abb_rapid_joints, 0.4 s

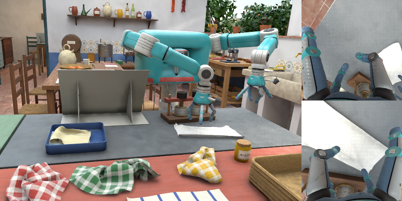R joints 90 22 -97 73 -82 68 5, 494 -45 66, 0 0 -100, -49 -87 0, 76, tips 0 -45 124, 96 0 108, 0 44 123, -90 0 114. L joints 89 61 -93 100 -83 72 50, 474 261 136, 0 1 -100, 100 -8 0, 28, tips 0 21 123, 96 0 108, 0 -20 123, -96 0 108. Torso joints 475. Base. Camera 1489 -644 452, -91 32 -26, 32 95 4
T_ROB_R: MoveAbsJ [90.2,22.5,-96.5,72.6,-81.6,68.0,5.4], vmax, fine, tool0;
T_ROB_R: g_MoveTo 75.6;
T_ROB_R: Set_thumb [0.0,-44.6,123.5];
T_ROB_R: Set_index [95.9,0.0,108.3];
T_ROB_R: Set_middle [0.0,44.4,123.4];
T_ROB_R: Set_ring [-90.1,0.0,113.8];
T_ROB_L: MoveAbsJ [88.6,60.9,-93.1,99.8,-83.1,72.2,50.1], vmax, fine, tool0;
T_ROB_L: g_MoveTo 27.6;
T_ROB_L: Set_thumb [0.0,20.8,123.1];
T_ROB_L: Set_index [96.3,0.0,108.4];
T_ROB_L: Set_middle [0.0,-20.3,123.5];
T_ROB_L: Set_ring [-96.5,0.0,108.3];
Set_torso [475.2];
Set_base [0.0,0.0,0.0];

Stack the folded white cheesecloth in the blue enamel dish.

T_ROB_R: MoveAbsJ [88.4,16.7,-95.8,64.0,-81.7,68.7,-8.8], vmax, fine, tool0;
T_ROB_R: g_MoveTo 76.1;
T_ROB_R: Set_thumb [0.0,-44.8,123.5];
T_ROB_R: Set_index [96.0,0.0,108.2];
T_ROB_R: Set_middle [0.0,44.3,123.4];
T_ROB_R: Set_ring [-94.1,0.0,110.1];
T_ROB_L: g_MoveTo 27.2;
T_ROB_L: Set_thumb [0.0,20.9,122.9];
T_ROB_L: Set_index [96.0,0.0,108.9];
T_ROB_L: Set_middle [0.0,-20.5,123.5];
T_ROB_L: Set_ring [-95.6,0.0,108.7];
